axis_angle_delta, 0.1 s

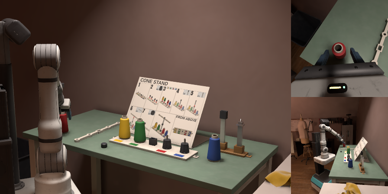R 205 435 86, 27 54 -80, 89 -45 0, 70. Base. Camera -238 -1540 655, 41 89 -23, 91 -42 1

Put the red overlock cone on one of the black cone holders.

position: 0.4 1.1 -1.7; rotation: 0.94 -0.35 -0.01 0.1
base: 0.0 0.0 0.0
